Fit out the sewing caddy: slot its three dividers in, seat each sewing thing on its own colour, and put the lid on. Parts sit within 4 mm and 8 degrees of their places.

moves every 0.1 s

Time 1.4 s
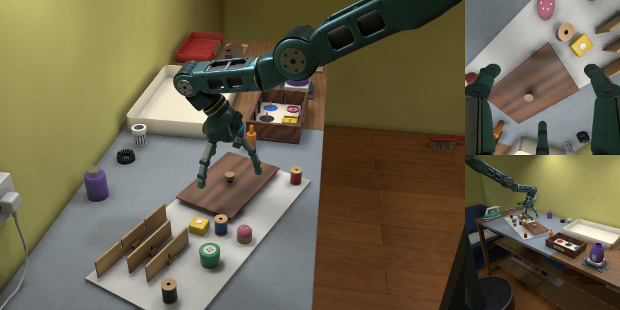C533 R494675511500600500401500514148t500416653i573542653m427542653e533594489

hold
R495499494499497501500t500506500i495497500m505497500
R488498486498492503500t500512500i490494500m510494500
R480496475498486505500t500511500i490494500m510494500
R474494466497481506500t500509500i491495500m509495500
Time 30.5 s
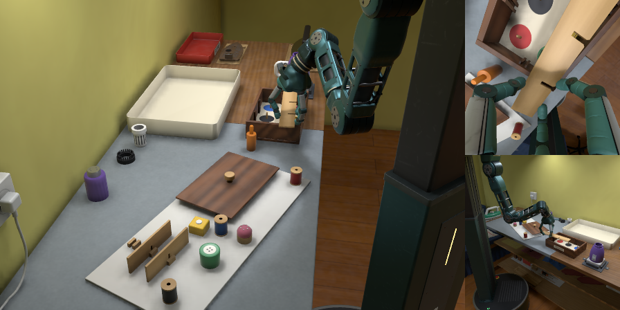C533 R545681588498600501599502485056t500459653i529517651m471517652e573648526

R518502476500506500500i497491498m504490498
R515506480500505500500i497491498m503490498
R511510486500503500500i497490498m503490498
R506508492500502500500i497490498m503490498
Ri497490498m503490498
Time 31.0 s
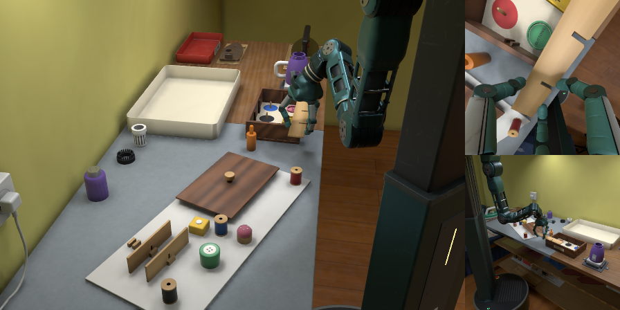C533 R551684580498600501598502478056t500460653i530517651m471517652e576651514

R500501500i497490498m503490498
Ri497490498m503490498
Ri497490498m503490498
R500502500i497490498m503490498
R501505501i497490498m503490498
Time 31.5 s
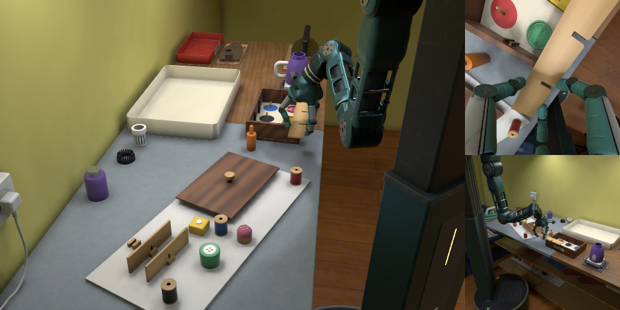C533 R551685580498600501597502478056t500460653i530517651m471517652e576651514

R501507501i497490498m503490498
R500507500i497491498m503490498
R500505500i497491498m503490498
R500502500i497491498m503490498
Ri497490498m503490498
Ri497491498m503490498
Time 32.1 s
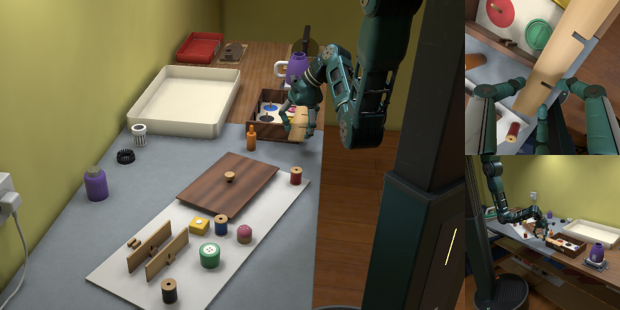C533 R551688580498600501597502478056t500460653i530517651m471517652e576651513

Rt500514497i496494499m504494499
Rt500506499i499496500m501496500
Rt500499500i501500500m500500499
Rt500499500m499500500
Rt500499500i501501500m499501500
Rt500499500i502501500m498501500
Rt500497500i504502500m496502500
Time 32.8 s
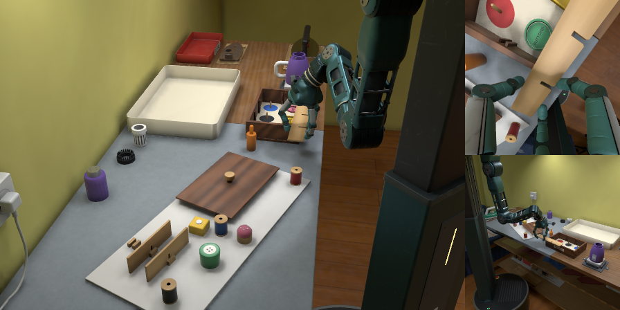C533 R551688580498600501597502478060t500457653i531518652m469518652e576651513

Rt500496500i504503500m496502500
Rt500498500i504502500m496502500
Rt500501499i503502500m496502500
Rt500502500i503502501
Rt500502500m498501501
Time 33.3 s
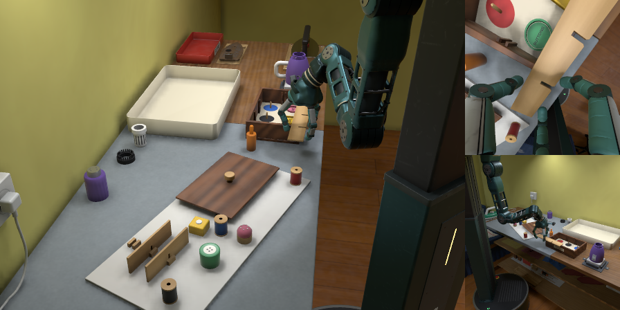C533 R551688580498600501597502478070t500455653i537521652m463521652e576651513

Rm498501501
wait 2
R500496500
R500492500
R500488500
R500485500
